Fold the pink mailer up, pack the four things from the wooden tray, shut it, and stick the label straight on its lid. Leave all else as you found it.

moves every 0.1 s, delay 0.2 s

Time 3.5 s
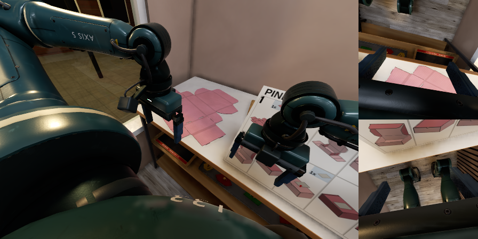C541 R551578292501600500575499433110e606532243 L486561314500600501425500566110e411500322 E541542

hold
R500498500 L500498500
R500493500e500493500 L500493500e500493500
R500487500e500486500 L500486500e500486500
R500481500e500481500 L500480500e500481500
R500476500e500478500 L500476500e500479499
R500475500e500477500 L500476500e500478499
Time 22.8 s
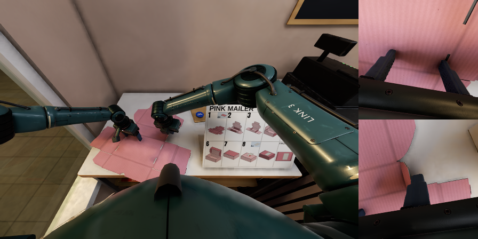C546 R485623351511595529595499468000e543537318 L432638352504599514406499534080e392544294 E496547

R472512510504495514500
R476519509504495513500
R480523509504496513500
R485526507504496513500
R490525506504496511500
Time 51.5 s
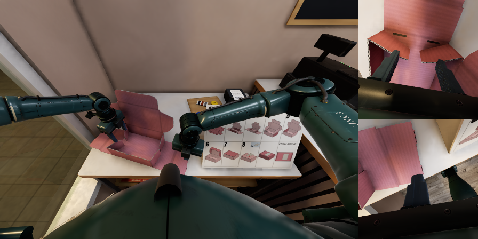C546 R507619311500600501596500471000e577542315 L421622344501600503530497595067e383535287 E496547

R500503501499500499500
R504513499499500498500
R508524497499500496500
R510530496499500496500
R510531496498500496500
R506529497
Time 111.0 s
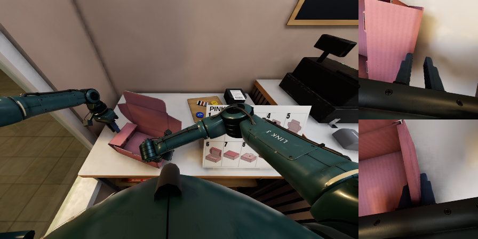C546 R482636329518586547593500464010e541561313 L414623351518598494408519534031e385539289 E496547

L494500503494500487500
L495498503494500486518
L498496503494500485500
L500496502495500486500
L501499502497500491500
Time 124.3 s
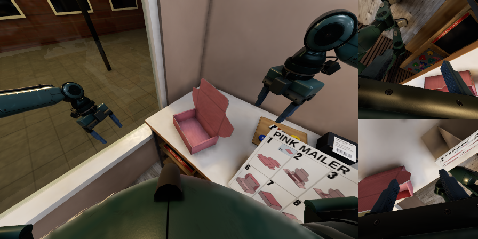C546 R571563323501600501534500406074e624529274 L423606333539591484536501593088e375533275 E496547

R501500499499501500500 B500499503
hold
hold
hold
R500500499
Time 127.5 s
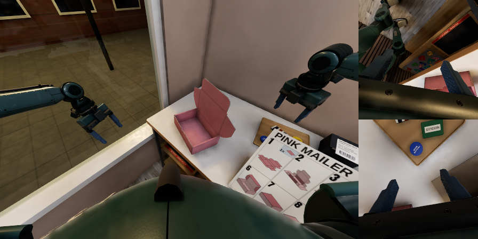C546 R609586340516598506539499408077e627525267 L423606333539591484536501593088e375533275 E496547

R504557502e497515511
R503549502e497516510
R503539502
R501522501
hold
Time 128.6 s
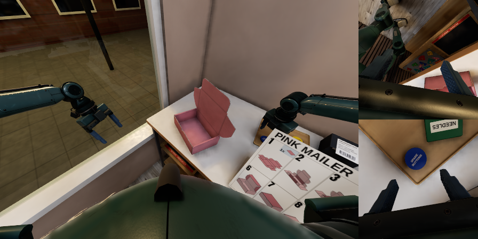C546 R612618341517598507539500408077e625533273 L423606333539591484536501593088e375533275 E496547

R501499499
hold
hold
R508514504500506500494
R515528508500512501500
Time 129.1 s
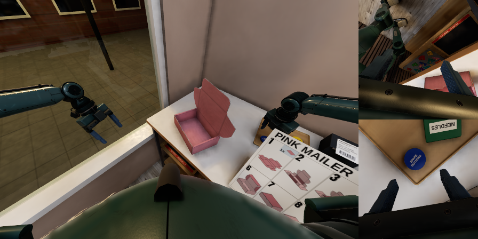C546 R613618341516598507538500407077e625533273 L423606333539591484536501593088e375533275 E496547

R516536509500513501500
R513536507500511500500
R507530503500506500500
R502521501
R500511500
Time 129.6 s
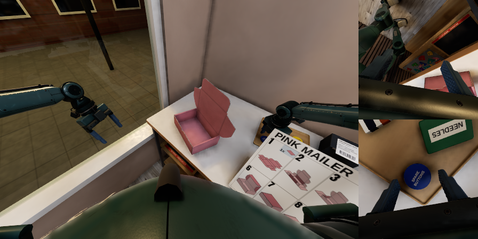C546 R619636344517599503520499402071e621539281 L423606333539591484536501593088e375533275 E496547

hold
R500501500
R500501500500500500460
R500501500500500500460
R501501499500500500460
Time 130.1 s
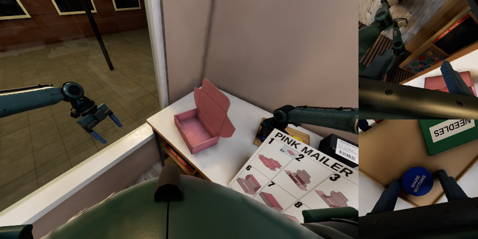C546 R619637345517599504521500402066e620540282 L423606333539591484536501593088e375533275 E496547

R501501499500500500460
R501501500499500500490
R500501500499500500490
R500499500500500500490
R500488500e503492496
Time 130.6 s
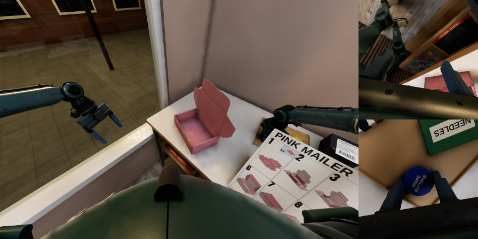C546 R619637344517599503521500402052e620540282 L423606333539591484536501593088e375533276 E496547

R501474501e505487494
R500460501
R500453500
R500455500
R500464500
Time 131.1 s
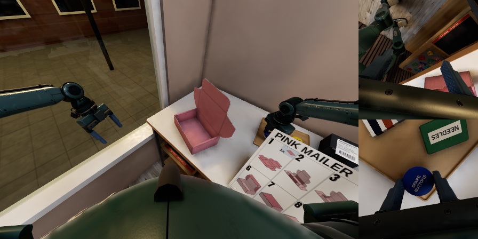C546 R619622344516599504521500402052e623534277 L423606333539591484536501593088e375533275 E496547

R500479500
hold
R501500501500500499500
hold
R500500500
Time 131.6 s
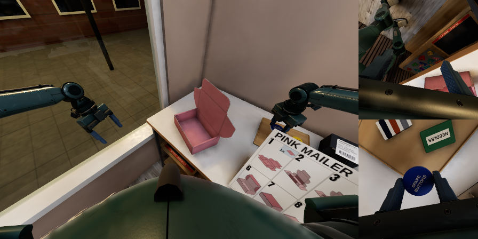C546 R619612344517599503521500402052e625532274 L423606333539591484536501593088e375533275 E496547

R499498499
R496484498
R491467497500499500500
R486451495
R483441492499498500500e503486490
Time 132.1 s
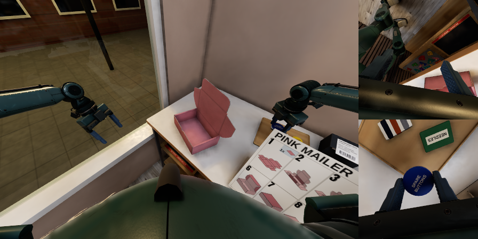C546 R617605344517598504521500402052e626531272 L423606333539591484536501593088e375533275 E496547

R479437490
R473439488500498500500
R462449484500497500500
R451459481499496500500
R443470478499496500500e493484511
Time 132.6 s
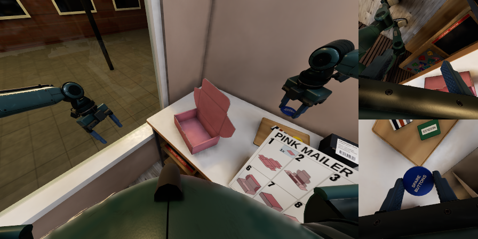C546 R604574338517598505525501403052e627525268 L423606333539591484536501593088e375533276 E496547

R438481477499496500500e490482516
R434490479499496500500e485482524
R432496483500496500500e477479532
R431503488500496498500
R432510493500496497500
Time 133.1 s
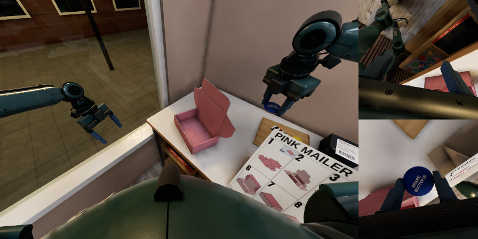C546 R567564326519598507533500406052e620515278 L423606333539591484536501593088e375533275 E496547

R433517499501496497500
R434522506502496498500
R441529518501497498500e444500543
R451535530500498498500e445508537
R466540542e457517528
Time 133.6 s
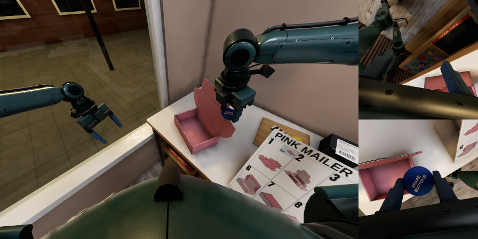C546 R534575331525596510539499408052e594509303 L423606333539591484536501593088e375533276 E496547

R477542549e465524522
R484543553501499501500e467528519
R486544554e467531516
R487544553e463533514
R488544550e460534511
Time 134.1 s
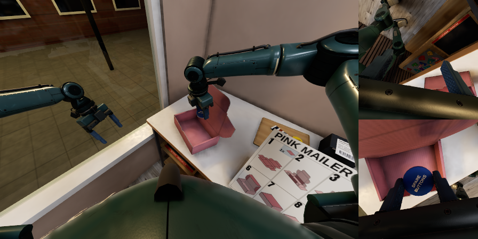C546 R524594355525596510540499408052e573522315 L423606333539591484536501593088e375533275 E496547

R492545538e466534507
R497548526e473534503
R500549515
R502549508
R502544503
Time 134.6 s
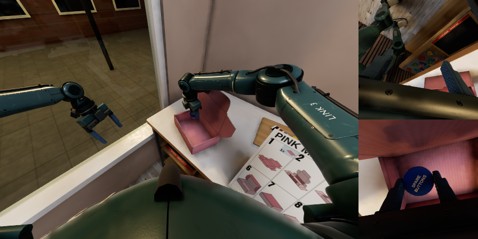C546 R521621374525596510540499408052e557540318 L423606333539591484536501593088e375533275 E496547

R502537501
R501528500
R500521500500500500514
R500512500500501500510
R500504500
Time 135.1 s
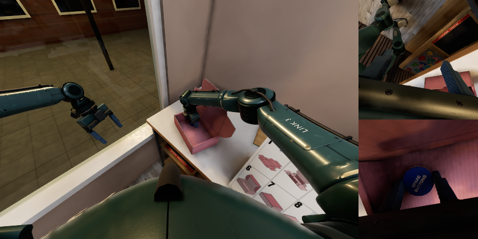C546 R522637375525596511540500408060e551552316 L423606333539591484536501593088e375533275 E496547

hold
hold
hold
R499484500
R499466499e512474506
R498452498e515464506
